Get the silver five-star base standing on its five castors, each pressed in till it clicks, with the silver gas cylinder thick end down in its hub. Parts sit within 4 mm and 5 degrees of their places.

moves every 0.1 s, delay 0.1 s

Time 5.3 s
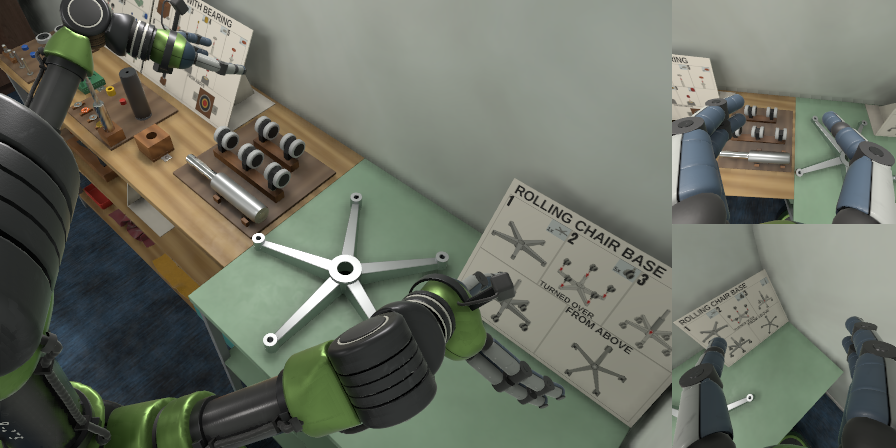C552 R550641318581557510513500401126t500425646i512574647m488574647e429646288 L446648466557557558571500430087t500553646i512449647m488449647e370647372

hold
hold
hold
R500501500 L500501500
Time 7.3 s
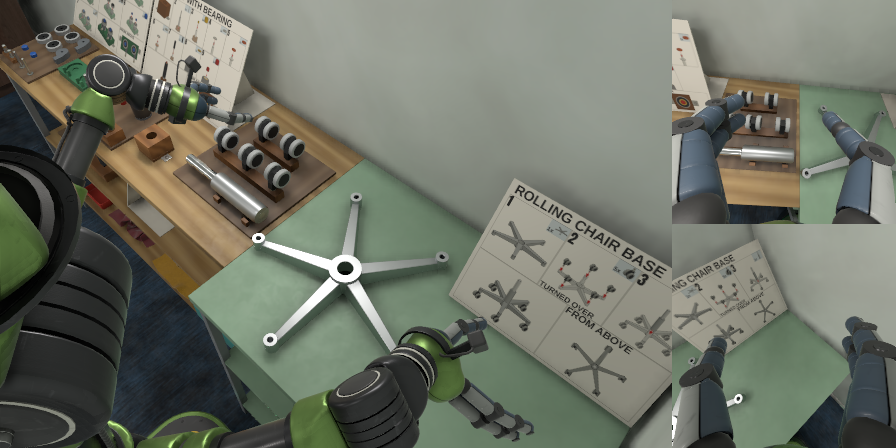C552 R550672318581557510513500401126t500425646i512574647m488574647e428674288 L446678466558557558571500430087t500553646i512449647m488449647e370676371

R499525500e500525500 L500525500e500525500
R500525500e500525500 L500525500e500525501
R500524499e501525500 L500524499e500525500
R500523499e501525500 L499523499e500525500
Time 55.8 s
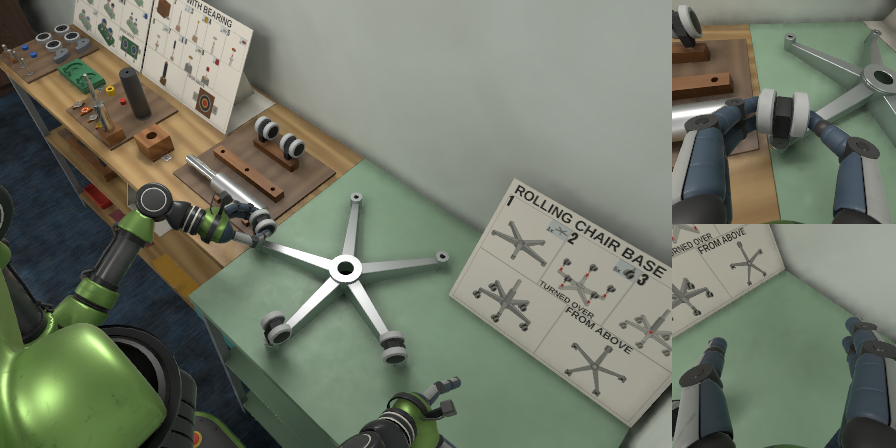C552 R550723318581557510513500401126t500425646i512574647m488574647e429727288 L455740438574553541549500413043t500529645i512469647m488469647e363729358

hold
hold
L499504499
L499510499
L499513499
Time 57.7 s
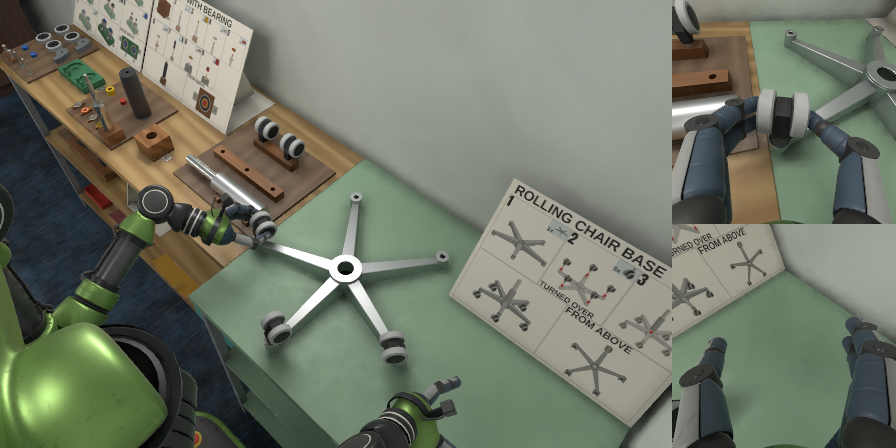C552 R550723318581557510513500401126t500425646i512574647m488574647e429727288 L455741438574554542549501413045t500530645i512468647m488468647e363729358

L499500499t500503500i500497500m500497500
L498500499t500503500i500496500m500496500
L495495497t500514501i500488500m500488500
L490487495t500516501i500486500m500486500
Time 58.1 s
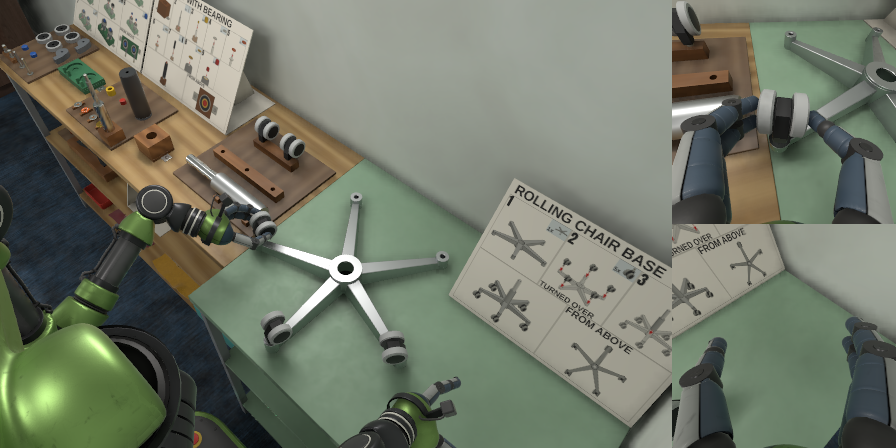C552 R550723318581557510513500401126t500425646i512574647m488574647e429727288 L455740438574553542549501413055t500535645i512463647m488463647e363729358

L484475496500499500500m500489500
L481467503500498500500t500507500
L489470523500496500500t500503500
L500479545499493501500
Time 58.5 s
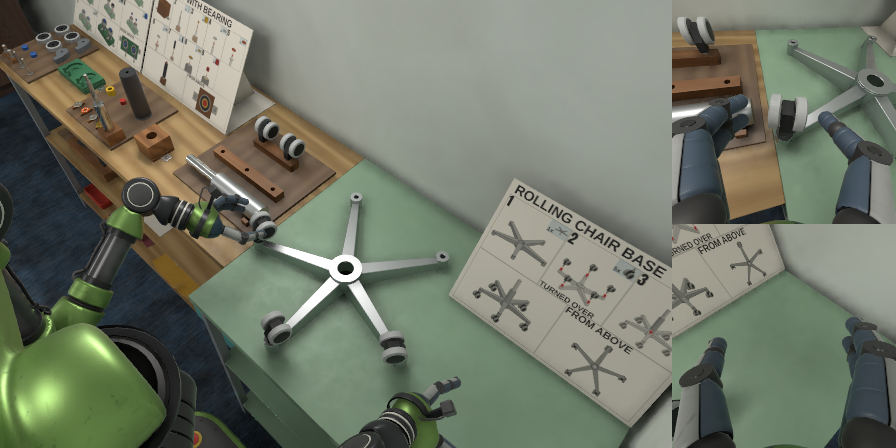C552 R550723318581557510513500401126t500425646i512574647m488574647e429727288 L450730440573553543551501414079t500548646i512452647m488453647e364729358

L509489560499492501500
L511493565499491501500
L511496565499491501500
L511497565500491500500
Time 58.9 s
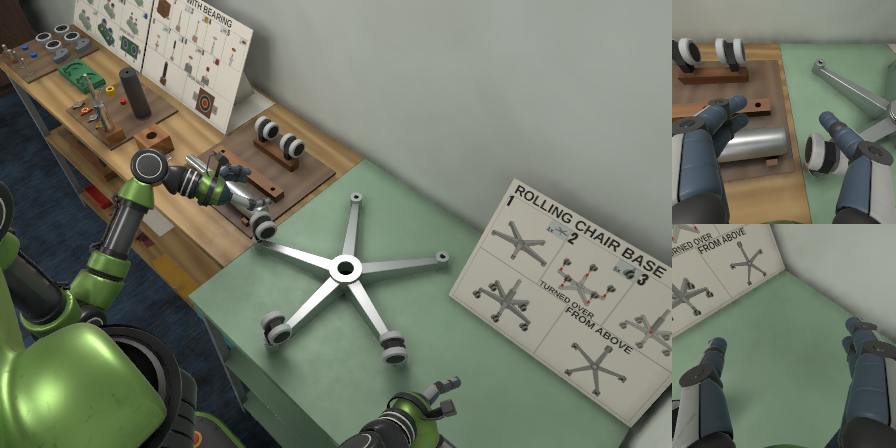C552 R550723318581557510513500401126t500425646i512574647m488574647e429727288 L454727462567555549559500419080t500549646i512452647m488452647e372729376

L511498564500491500500
L512499564500490501500
L512501561500491501500
L512505555500492501500
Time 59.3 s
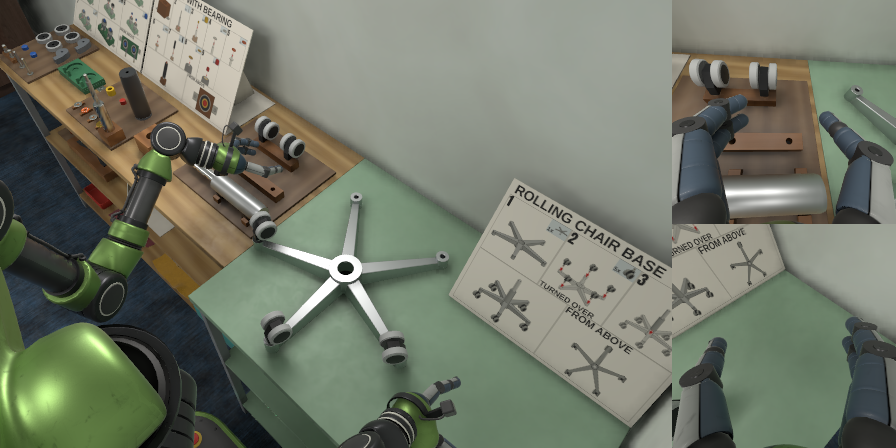C552 R550723318581557510513500401126t500425646i512574647m488574647e429727288 L458727485561556556568500426080t500549646i512452647m488452647e379725393

L510511539500495500500
L509514523
L505511509
hold
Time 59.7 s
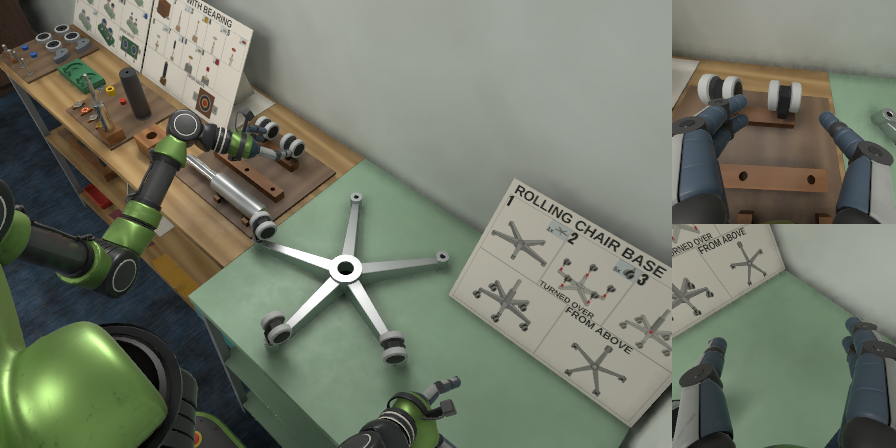C552 R550723318581557510513500401126t500425646i512574647m488574647e429727288 L462732497559556558571500429080t500549646i512452647m488452647e383722400

L500501499
hold
hold
L504504503t500496500i500504500m500504500
L509510508i500505500m500505500
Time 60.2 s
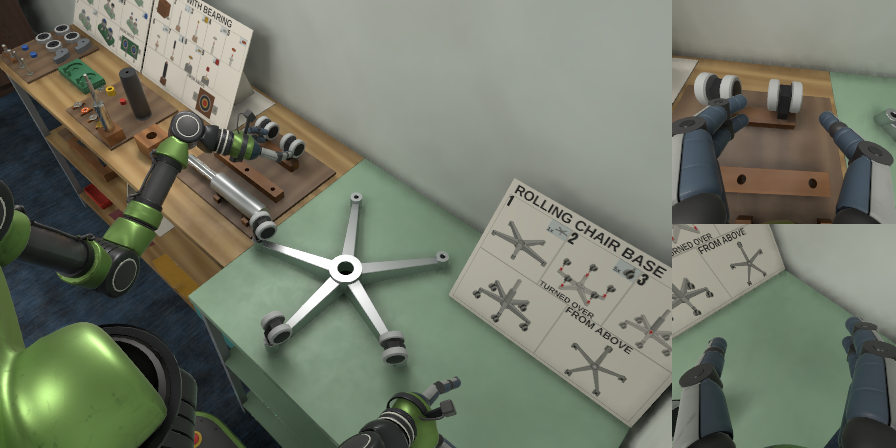C552 R550723318581557510513500401126t500425646i512574647m488574647e429727288 L462732497559556559571500429079t500548646i512452647m488453647e383722400

L515516514t500495500
L519520517t500495500i500505500m500505500
L518519517t500495500i500505500m500505500
L514514514t500495500i500505500m500505500
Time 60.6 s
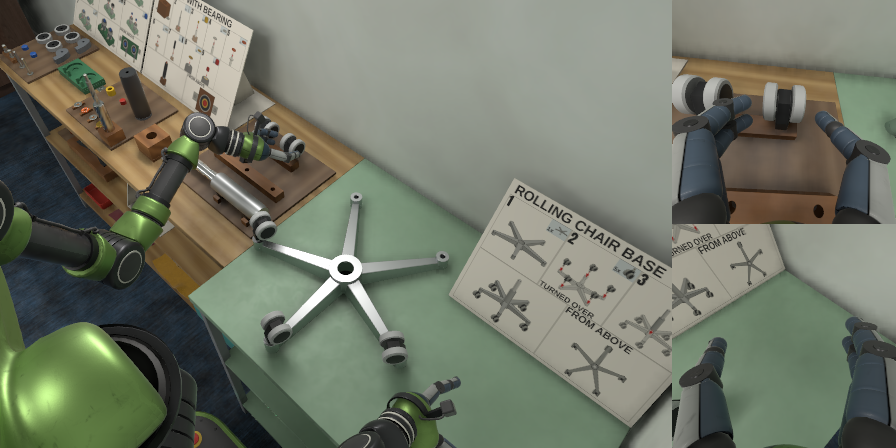C552 R550723318581557510513500401126t500425646i512574647m488574647e429727288 L468739502559556559571500429067t500542646i512458647m488459647e386719405

L508508508t500495500i500505500m500505500
Lt500495500i500505500m500505500
Lt500495500i500505500m500505500
Lt500495500i500505500m500505500
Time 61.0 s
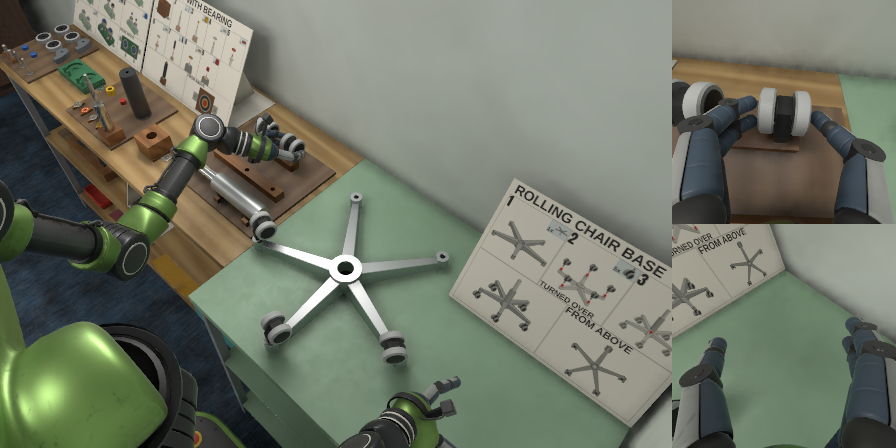C552 R550723318581557510513500401126t500425646i512574647m488574647e429727288 L471741505559556559571500429056t500537646i512464647m488464647e388718407

Lt500495500i500505500m500505500
Lt500495500i500505500m500505500
Lt500495500i500505500m500505500
L499496500t500498500i500505500m500501500
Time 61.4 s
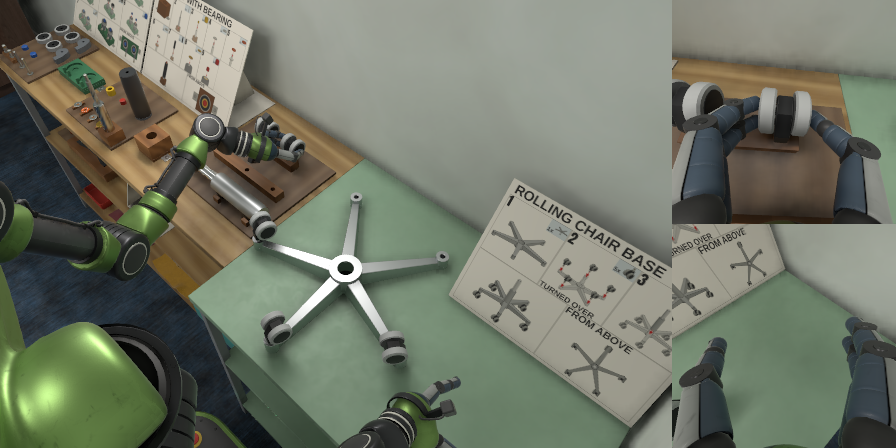C552 R550723318581557510513500401126t500425646i512574647m488574647e429727288 L471741505559556559571500429047t500532646i512468647m488468647e388718407

L499489500t500496499i500503499m500503499
L500478499t500485495i500511497m500511497
L501466498t500475491i500518495m500519495
L508462493t500471489i500522494m500522494
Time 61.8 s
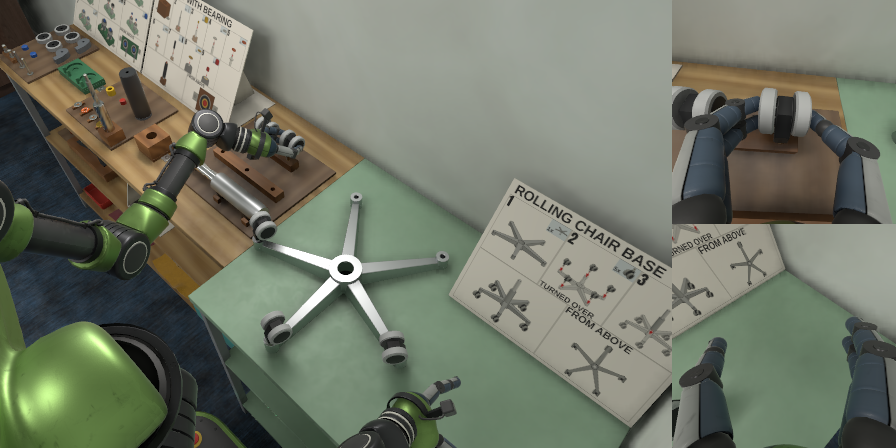C552 R550723318581557510513500401126t500425646i512574647m488574647e429727288 L471735505559556559571500429044t500530645i512469646m488469646e388717408

L523470483501500499500i500523493m500523493
L538483472
L548492465501500498500
L551496462501499498500
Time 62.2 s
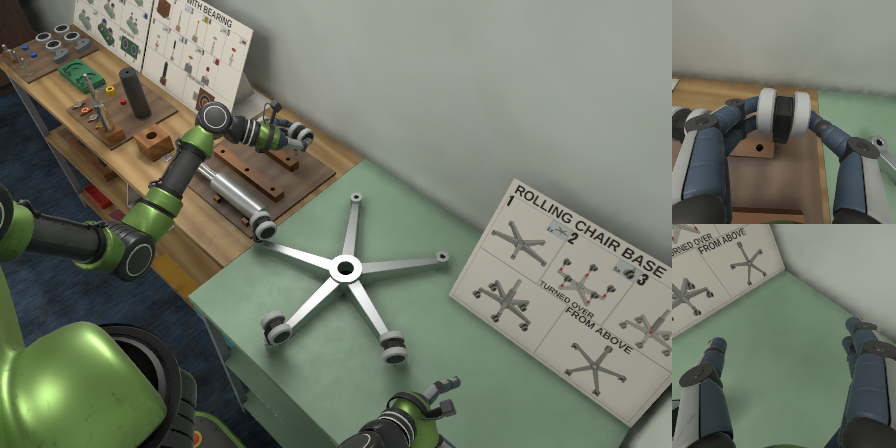C552 R550723318581557510513500401126t500425646i512574647m488574647e429727288 L482727497559555559571500430043t500529644i512469646m488469646e392718405

L551497462501499498500
L551498462502499498500
L551498462
L550499462501500498500
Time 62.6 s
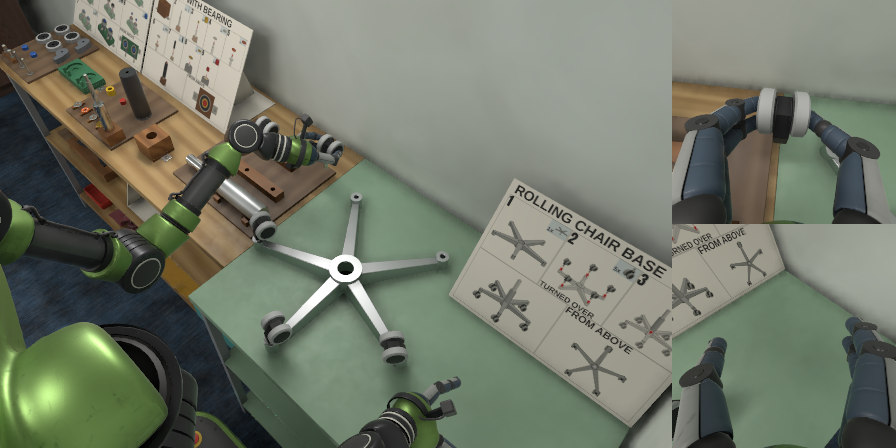C552 R550723318581557510513500401126t500425646i512574647m488574647e429727288 L500727483559553561572499431043t500529644i512469646m488469646e398718399

L548498465501500498500
L540501470501500498500
L526507480
L511512489
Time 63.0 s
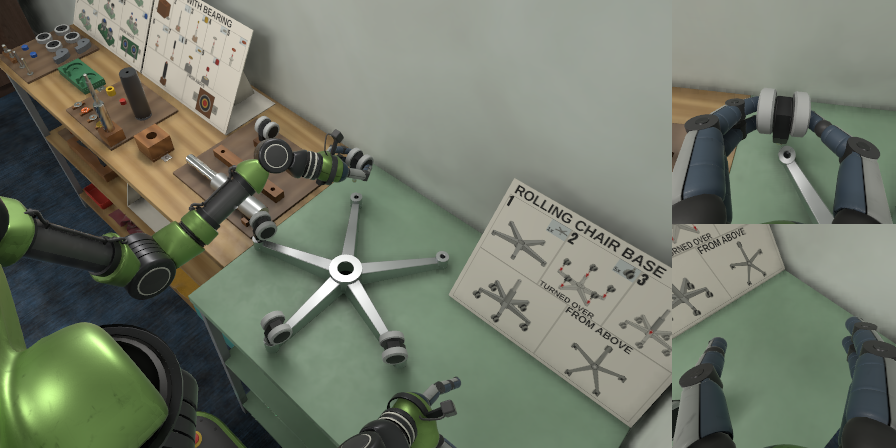C552 R550723318581557510513500401126t500425646i512574647m488574647e429727288 L515728472560551561572499431043t500529644i512469646m488469646e404717396

L503509496500500499500
Lt500474491
L499500500
hold
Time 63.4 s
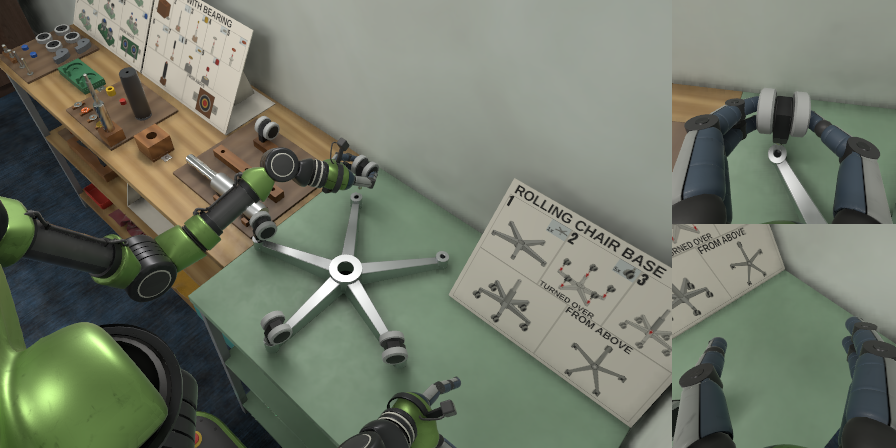C552 R550723318581557510513500401126t500425646i512574647m488574647e429727288 L516730471560551561572498431043t500529644i512469646m488469646e403717396

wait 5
L497501498
L495503496
L493505494501500500500
L493506494
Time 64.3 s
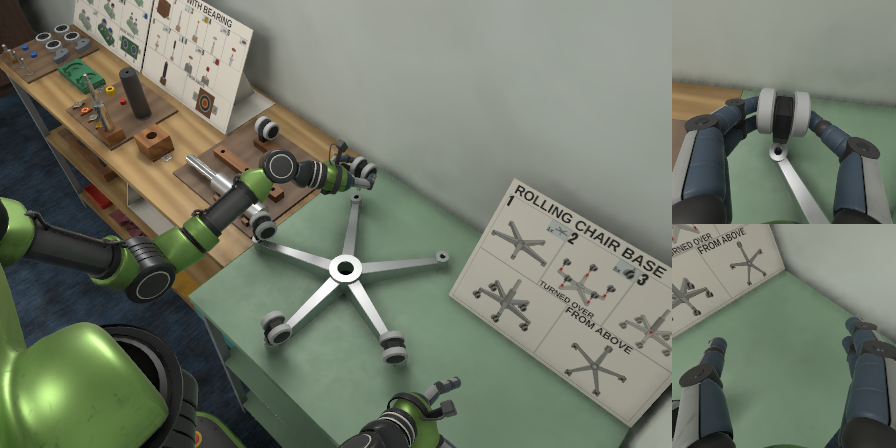C552 R550723318581557510513500401126t500425646i512574647m488574647e429727288 L515732471560551562572498431043t500529644i512469646m488469646e402718395

L495507495
L497509497
L499510499
L499512500
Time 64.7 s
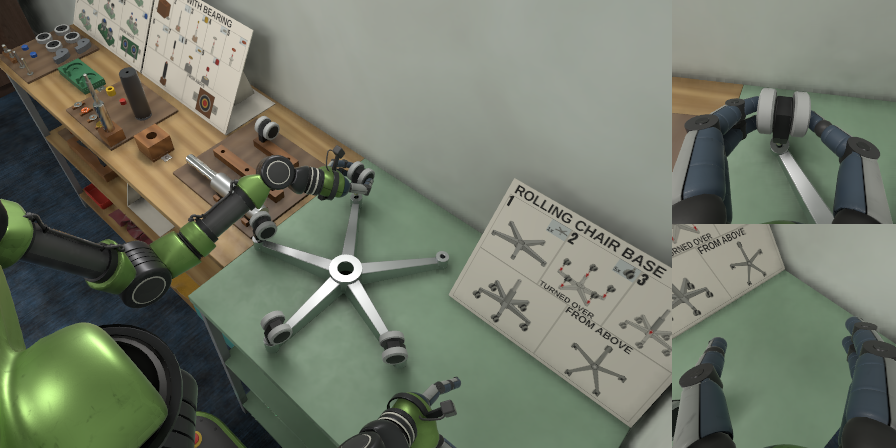C552 R550723318581557510513500401126t500425646i512574647m488574647e429727288 L514735469560550562572499431043t500529644i512469646m488469646e401719393

L499513500
L499513499
L499509499
L499504500
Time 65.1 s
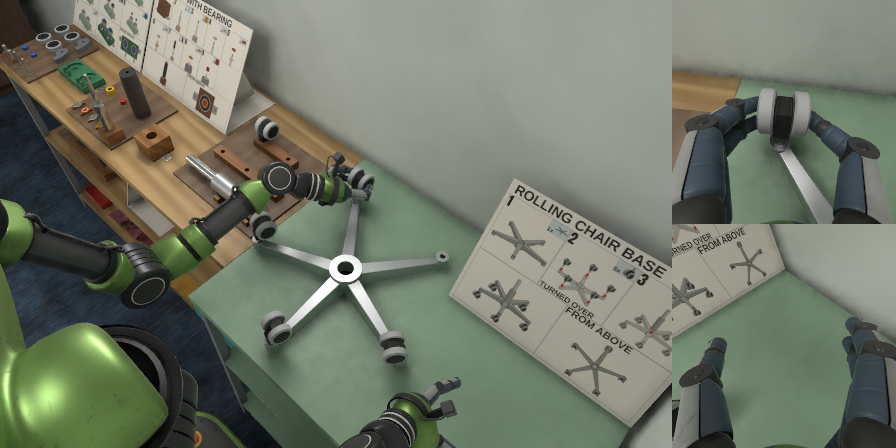C552 R550723318581557510513500401126t500425646i512574647m488574647e429727288 L514740469560550562572499431043t500529644i512470646m488469646e400719393

L499500500
hold
hold
L499504500
L499509500
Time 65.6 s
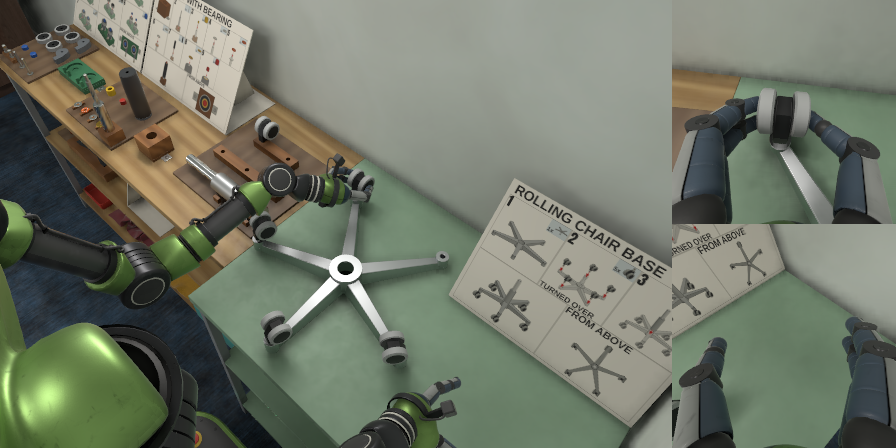C552 R550723318581557510513500401126t500425646i512574647m488574647e429727288 L514740469560550562572499431043t500529644i512470646m488469646e400719393

L499513500
L498514499
L498514499
hold
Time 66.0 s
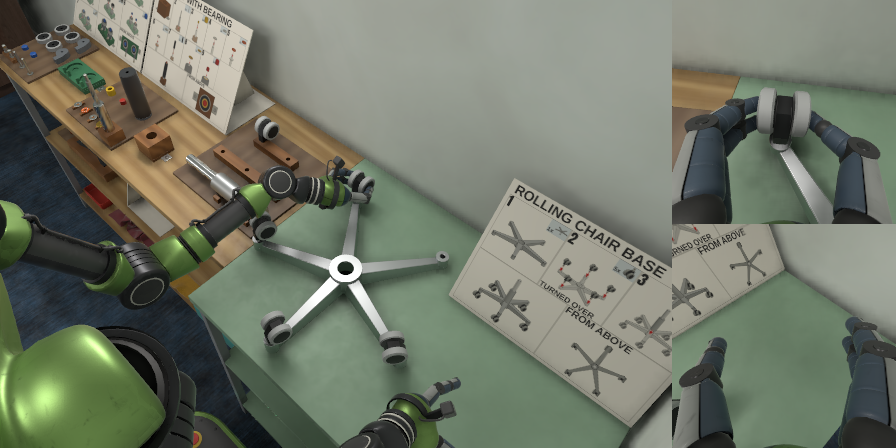C552 R549723317581557511513500401126t500425646i512574647m488574647e429727288 L514741470561549563572499431043t500529644i512470646m488470646e400719393

L498508499
L498502499
L498497500
L498494500
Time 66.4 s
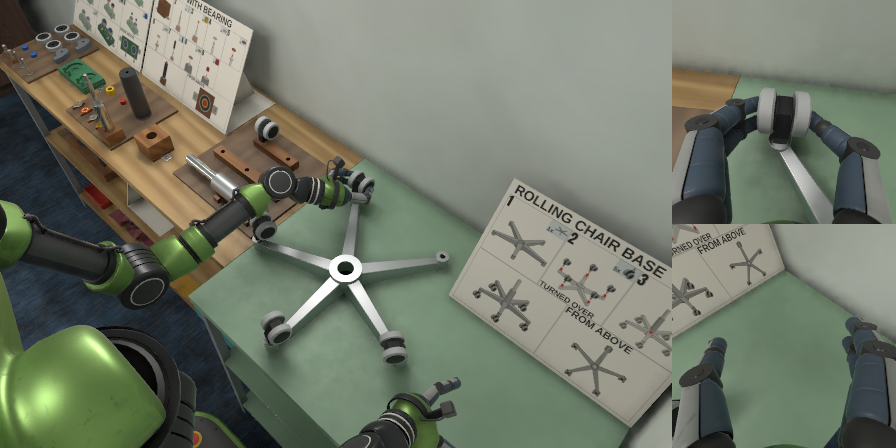C552 R550723318581557510513500401126t500425646i512574647m488574647e429727288 L514741469560550562572499431043t500529644i512470646m488470646e400719393

L498494500
hold
hold
L499495500t500479493i500517496m500517496
Lt500493498i500506499m500506499
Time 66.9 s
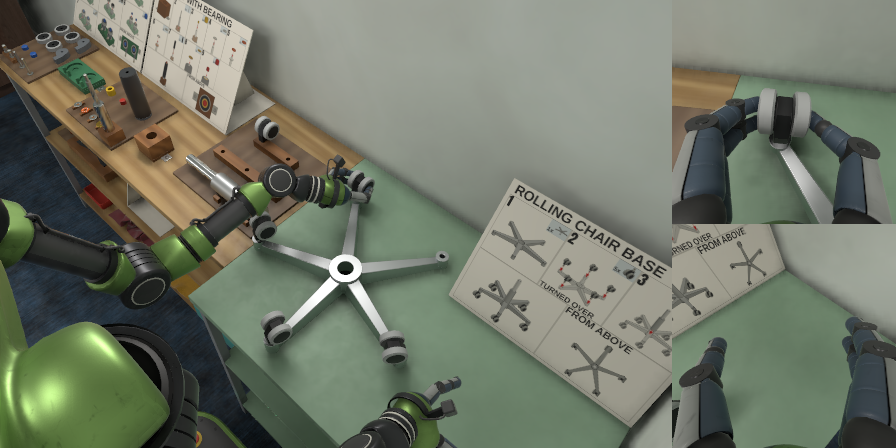C552 R550723318581557510513500401126t500425646i512574647m488574647e429727288 L514741469560551562572499431043t500530645i512470646m488469646e400720393

L499496500t500501500i500499500m500499500
L499497500t500502500i500498500m500498500
L499498499500500500500t500503500i500497500m500497500
Lt500503500i500496500m500496500
L496497495t500513500i500488500m500488500
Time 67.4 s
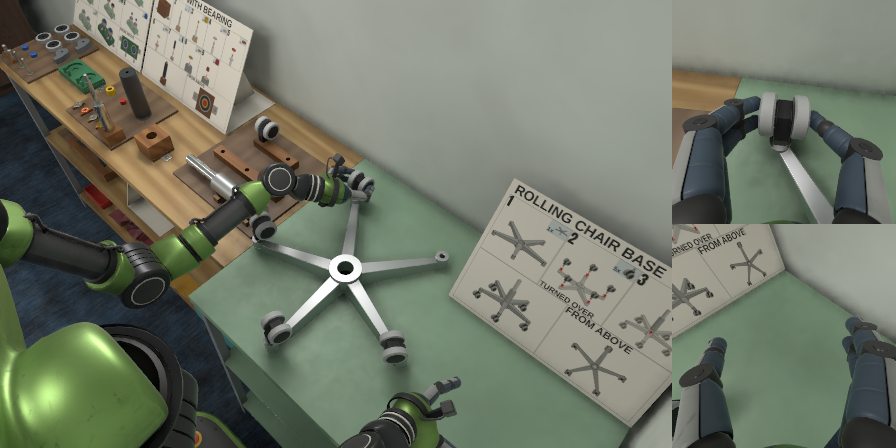C552 R550723318581557510513500401126t500425646i512574647m488574647e428727288 L514740470560550562572499431049t500533645i512467646m488467646e400719393

L491489492t500516500i500485500m500486500
L482477488t500513501m500488500
L473471489
L462474502
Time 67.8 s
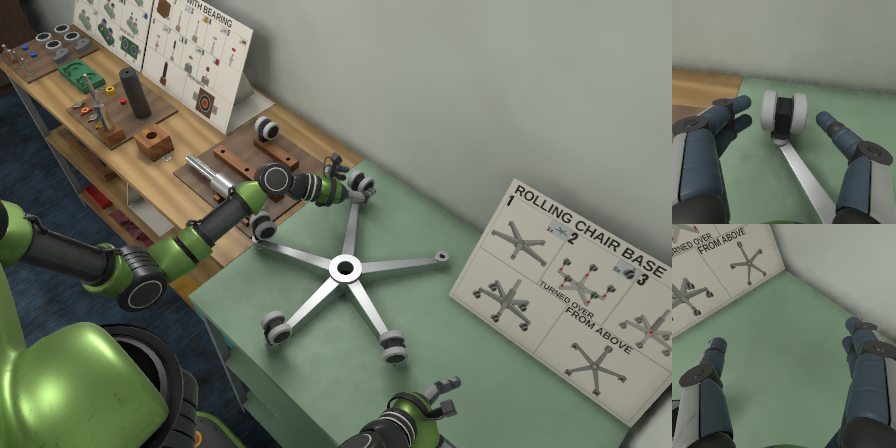C552 R550723318581557510513500401126t500425646i512574647m488574647e429727288 L510735467560551562572499431077t500548645i512454647m488454647e397722390

L453484519500500501500
L447492532499500501500
L446495537
L446496538499500501500
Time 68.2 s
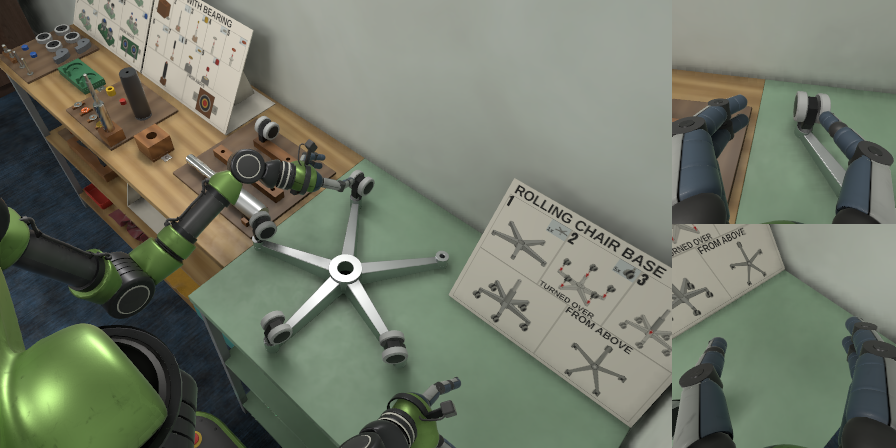C552 R550723318581557511513500401126t500425646i512574647m488574647e429727288 L494729474560551561572499431080t500549646i512452646m488452646e390723391

L446497537
L446497537
L446496538500500501500
L446496538499500502500
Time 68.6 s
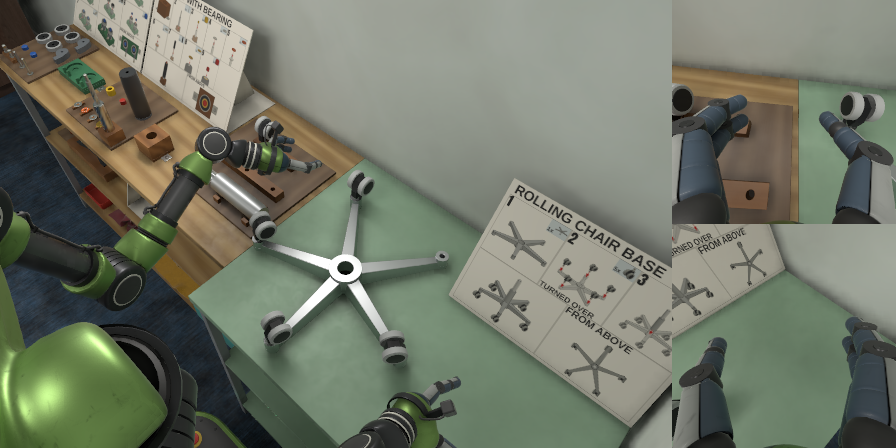C552 R550723318581557511513500401126t500425646i512574647m488574647e429727288 L475729487560552561572499430080t500549646i512452646m488452646e385723396

L447496538
L447497537
L447497537500500501500
L451499536
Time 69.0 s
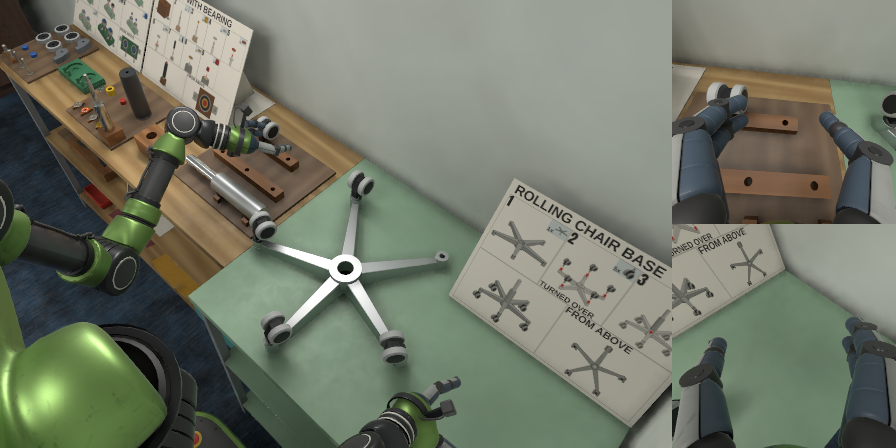C552 R550723318581557510513500401126t500425646i512574647m488574647e429727288 L456728501559554560571500430080t500549646i512452646m488452646e381721403

L458503534499500501500
L475510526499500501500
L492513516
L501511507
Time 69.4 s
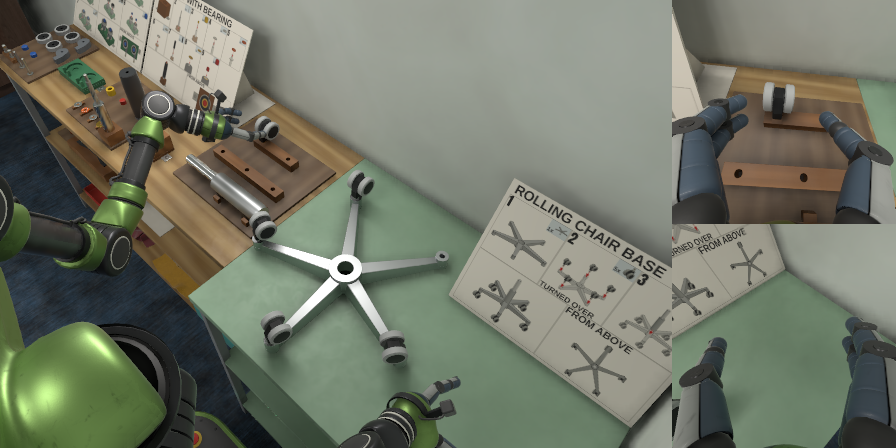C552 R549723318581557510513500401126t500425646i512574647m488574647e429727288 L443730513559555559571500430080t500549646i512452646m488452646e378718411

hold
L501501499
hold
hold
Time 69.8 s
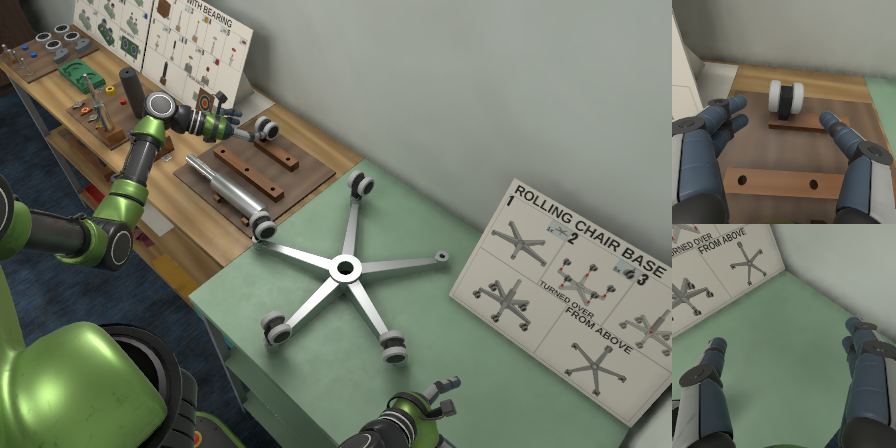C552 R550723318581557510513500401126t500425646i512574647m488574647e429727288 L444732514559555560571500430080t500549646i512452646m488452646e379717411

hold
hold
hold
L501499499
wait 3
L503503503500501500500t500496500i500504500m500505500
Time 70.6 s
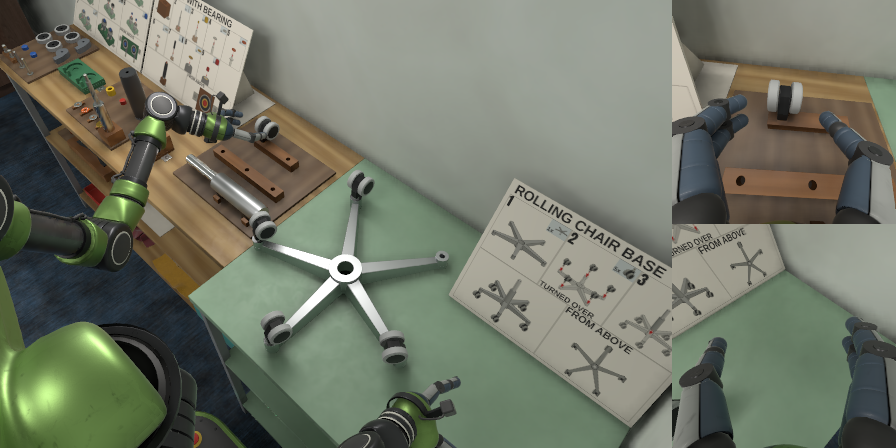C552 R550723318581557510513500401126t500425646i512574647m488574647e429727288 L444732514559555560571500430080t500549646i512452646m488452646e379717411

L508509507i500505500
L515515513500502500500t500496500i500505500m500505500
L519519517501502500500t500495500i500505500m500505500
L518517517i500505500m500505500
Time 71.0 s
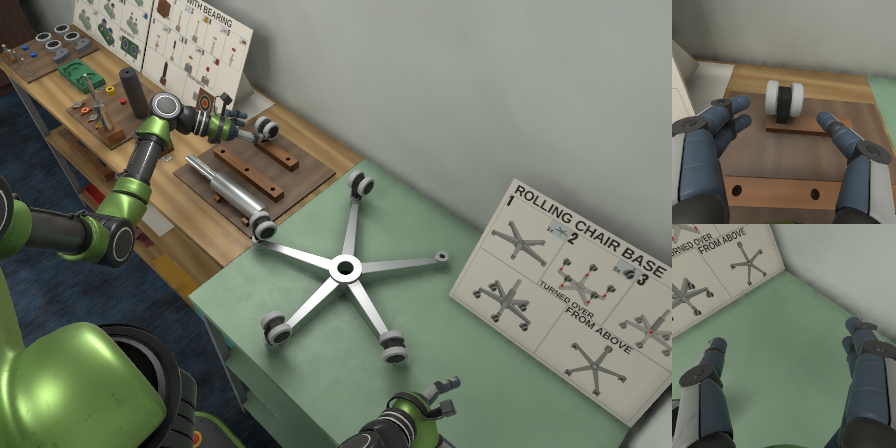C552 R550723318581557510513500401126t500425646i512574647m488574647e429727288 L448736517560555558570500429072t500545646i512456646m488457646e381715415

L514513514t500495500i500505500m500505500
L508507508t500495500i500505500m500505500
Lt500495500i500505500m500505500
Lt500495500i500505500m500505500
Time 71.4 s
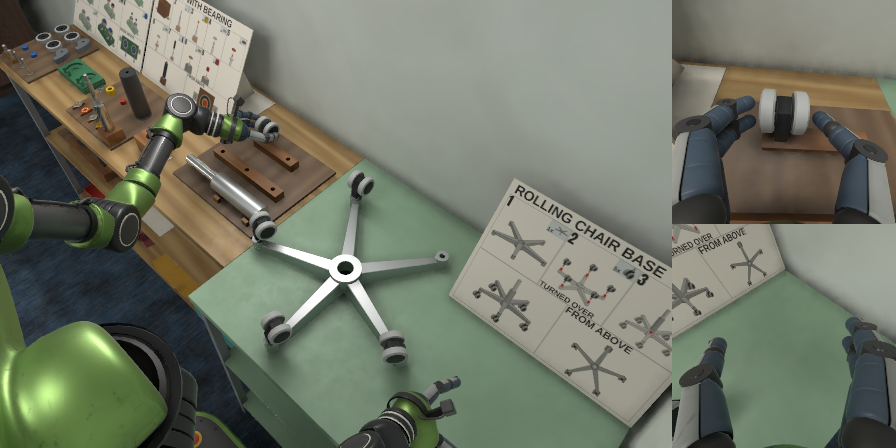C552 R550723318581557510513500401126t500425646i512574647m488574647e429727288 L453741522560555558569500428060t500540646i512462646m488462646e383712419

L500499499t500495500i500505500m500505500
Lt500495500i500505500m500505500
Lt500495500i500505500m500505500
Lt500495500i500505500m500505500
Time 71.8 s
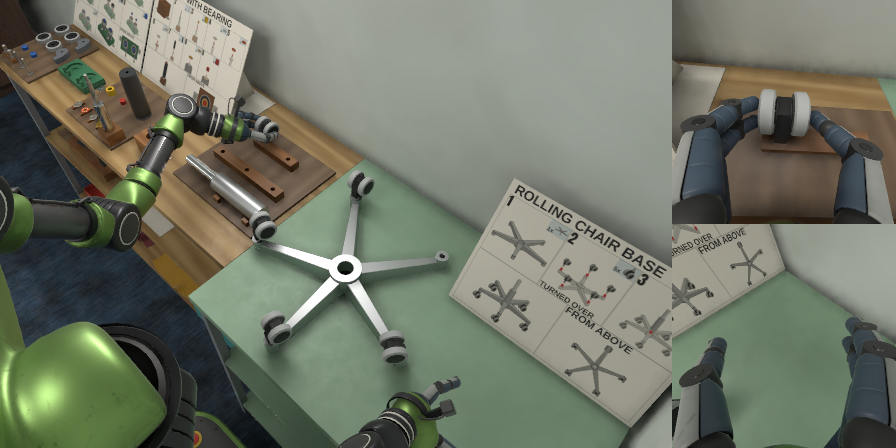C552 R550723318581557510513500401126t500425646i512574647m488574647e429727288 L453741522560555558569500428050t500534646i512467647m488468647e383712419

L500496499t500494500i500505500m500501500
L500489499t500497499i500502500m500502500
L500479498t500486496i500510498m500510498
L501466498t500477492i500518495m500519495
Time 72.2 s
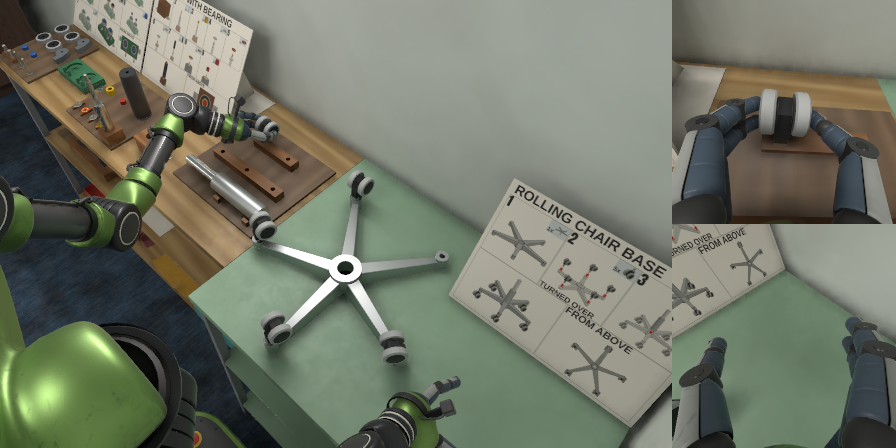C552 R550723318581557510513500401126t500425646i512574647m488574647e429727288 L453739522560555558570500428046t500532646i512469647m488468647e383712419

L506459493500501500500t500472489i500523493m500523493
L520462481500503500500t500474490m500523493
L534471469500506499500t500474491i500524493m500524493
L544479461500507499500
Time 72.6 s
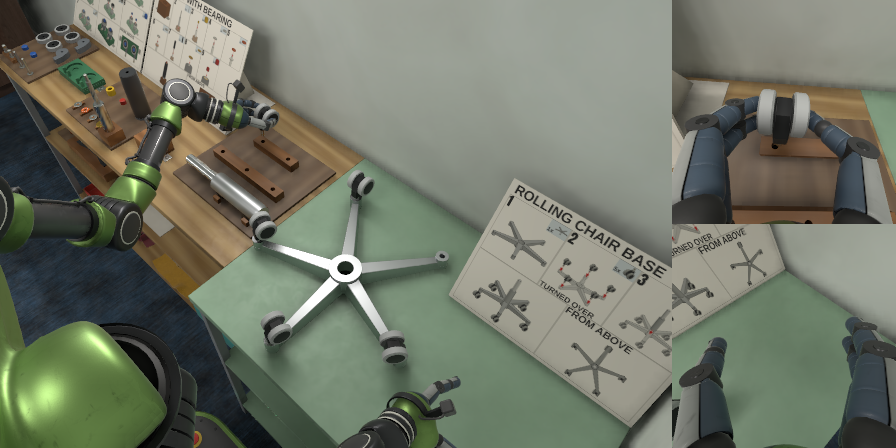C552 R549723318581557510513500401126t500425646i512574647m488574647e429727288 L457727519561555557568500427043t500529644i512469647m488469647e385712418

L547482458501508499500
L547484457501508499500
L547485457500508499500
L547486458500507499500
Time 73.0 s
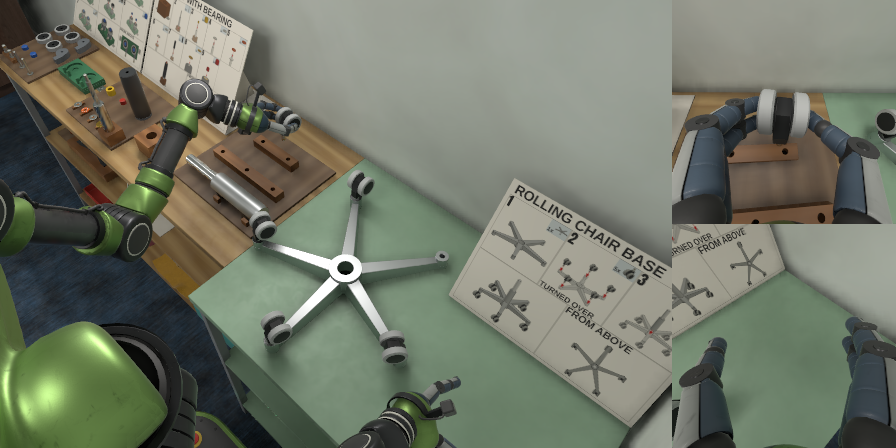C552 R550723318581557510513500401126t500425646i512574647m488574647e429727288 L474720504567554551561500421043t500529644i512469647m488469647e391714413

L548487457500507499500
L548490457500508499500
L548491457501508499500
L548493457500508499500
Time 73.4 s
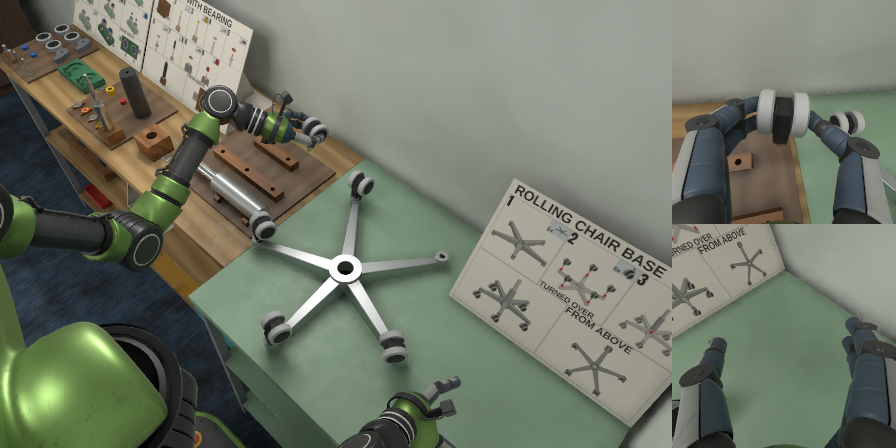C552 R550723318581557510513500401126t500425646i512574647m488574647e428727288 L491717488571553545554500416043t500529644i512469647m488469647e397714409

L548495456500508499500
L548497456500508499500
L548498457501508499500
L548499457501508499500
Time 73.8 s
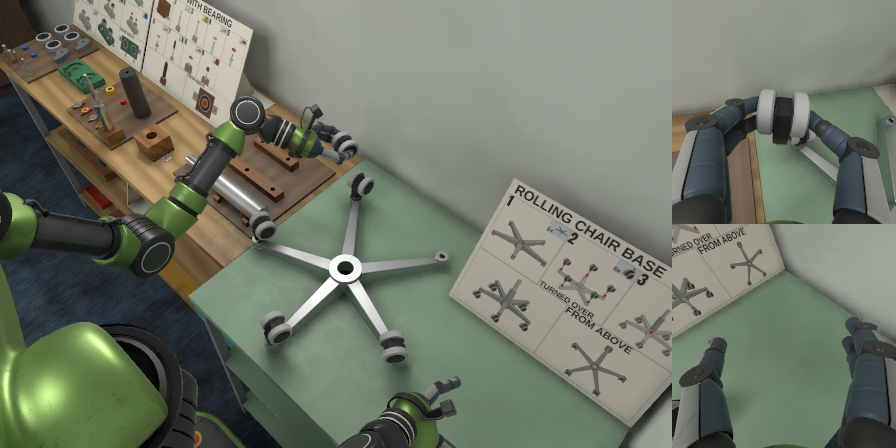C552 R550723318581557510513500401126t500425646i512574647m488574647e428727288 L508715473576553538545499411043t500529644i512469647m488469647e404713405

L547501457500508499500
L547504457500508499500
L547505457500508499500
L547507457500508499500
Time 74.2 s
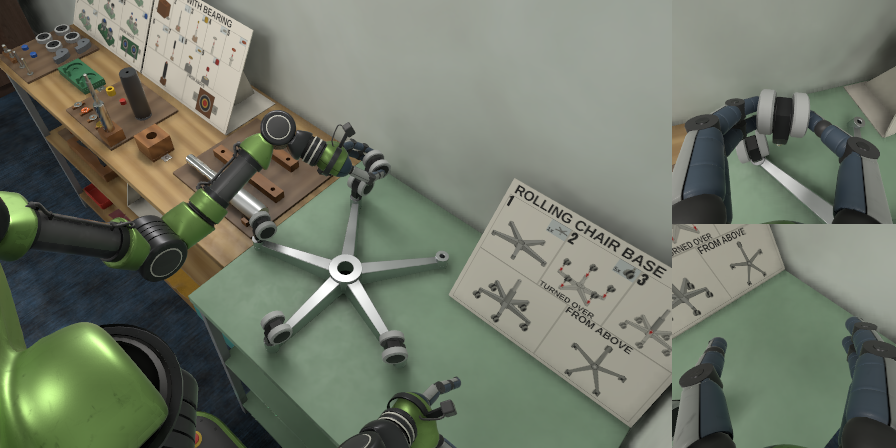C552 R550723318581557510513500401126t500425646i512574647m488574647e428727288 L525716457580552531537500407043t500529644i512469647m488469647e412710402

L547509457500508499500
L547510458501508499500
L547511458501507499500
L546512458500507499500
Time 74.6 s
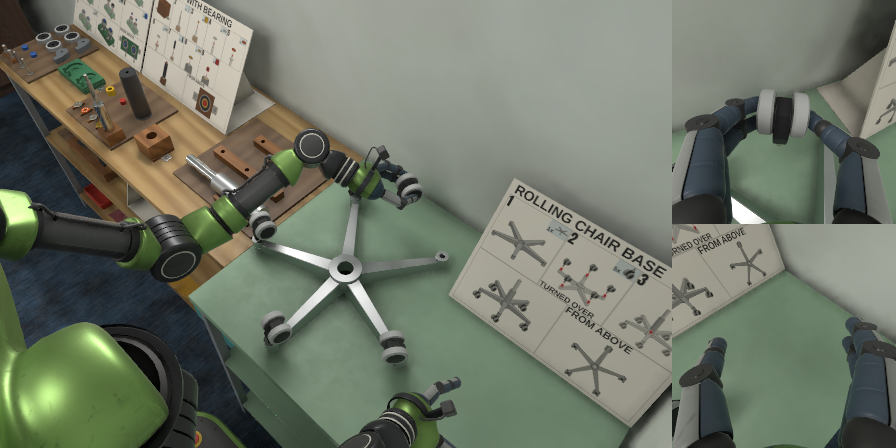C552 R550723318581557510513500401126t500425646i512574647m488574647e428727288 L543720442583551524527500404043t500529644i512469647m488469647e421706399

L545513458500507499500
L543513460500507499500
L538513466500507499500
L525515477
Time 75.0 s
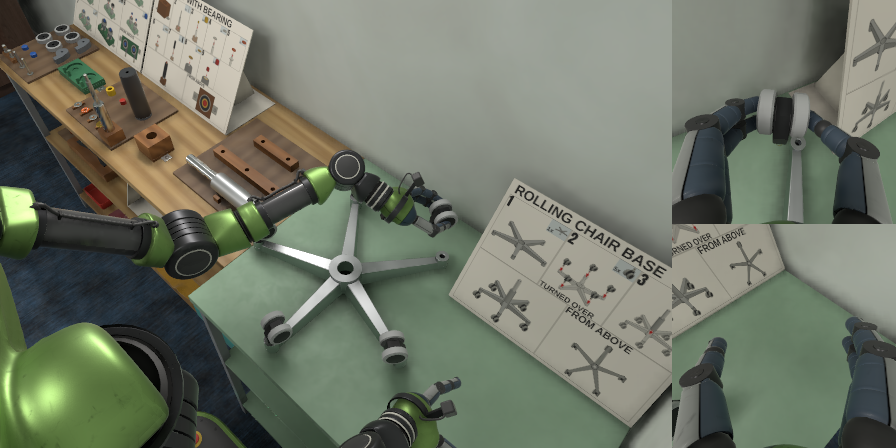C552 R550723318581557510513500401126t500425646i512574647m488574647e428727288 L559725427585550516519500402043t500529644i512469647m488469647e432698397

L511515488
L502511496
hold
hold
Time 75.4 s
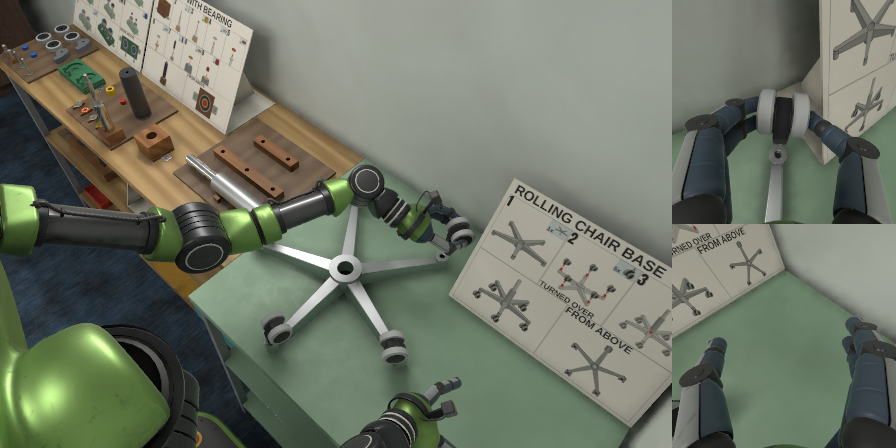C552 R550723318581557510513500401126t500425646i512574647m488574647e428727288 L564730422586550514516500401043t500529644i512469647m488469647e435695396

hold
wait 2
L497499500
hold
hold
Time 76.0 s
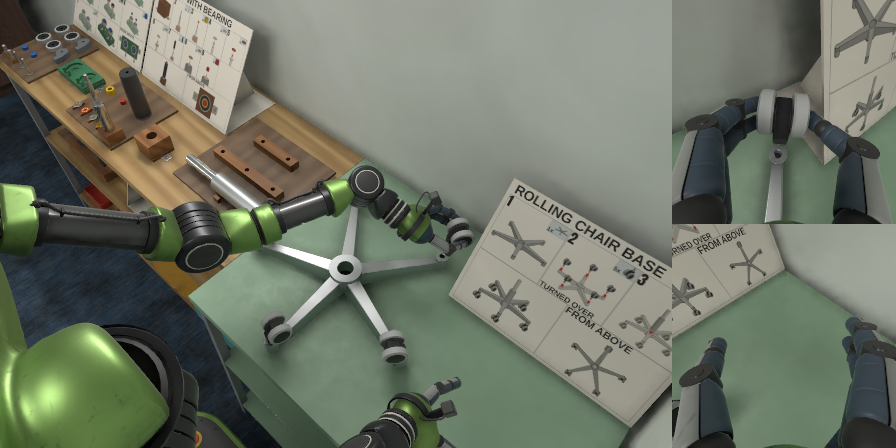C552 R550723318581557510513500401126t500425646i512574647m488574647e428727288 L564730422585550514516500401043t500529644i512469647m488469647e434695396

hold
L496500500
L493503499500499499500
L490505499500498499500
L491505499500498499500t500475492i500525492m500525492
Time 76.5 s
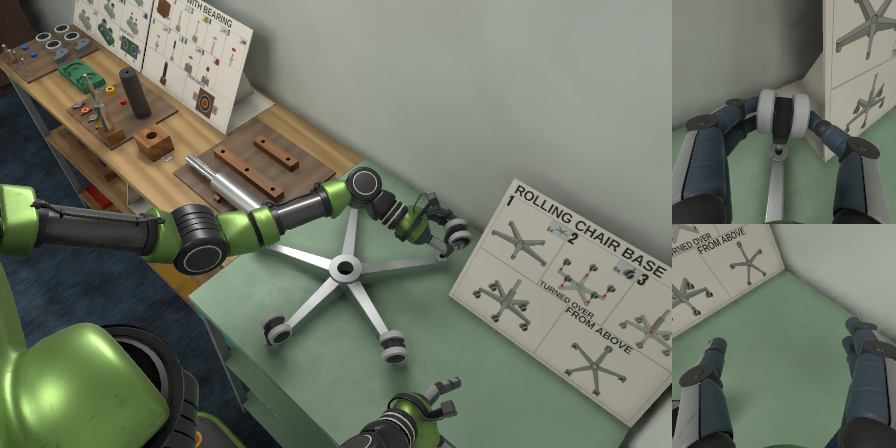C552 R550723318581557510513500401126t500425646i512574647m488574647e428727288 L562731422586550515517499402043t500529644i512469647m488469647e432697396

L493506499500498499500
L496508499
L498510499
L499512500
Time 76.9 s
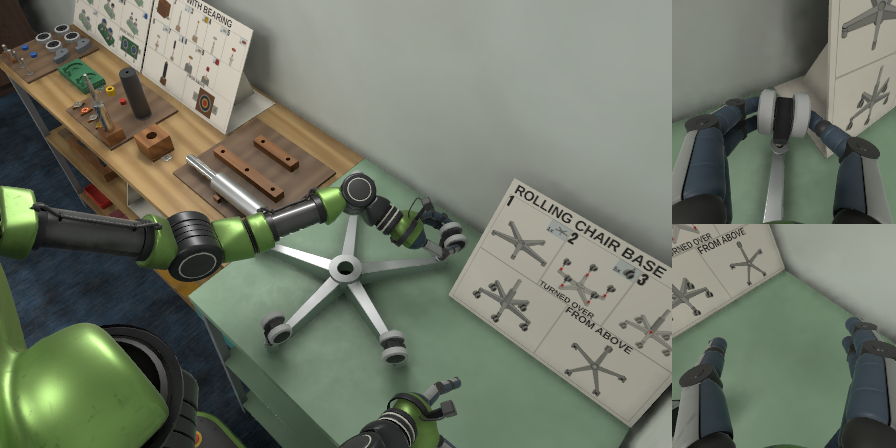C552 R550723318581557510513500401126t500425646i512574647m488574647e428727288 L561735422586549516519499402043t500529645i512470646m488469646e431699395

L499513500
L498513500
L498509500
hold
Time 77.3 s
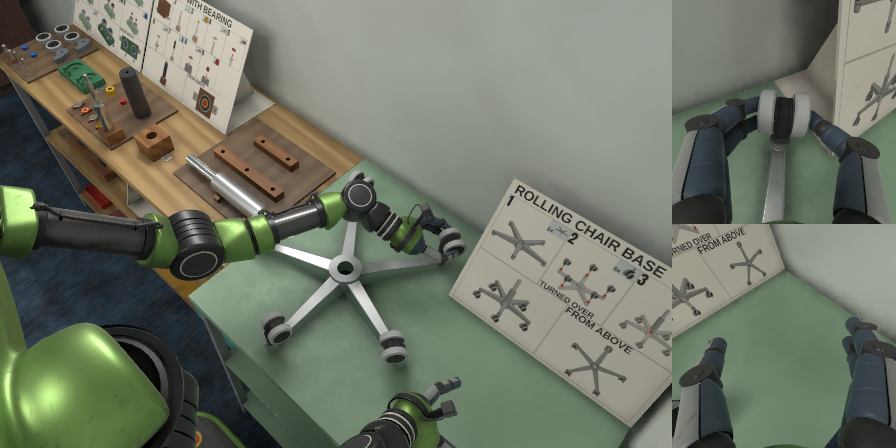C552 R550723318581557510513500401126t500425646i512574647m488574647e428727288 L561739422586549516519499402043t500529645i512470646m488470646e431699395

hold
hold
L498504500
L498509500
L498513500
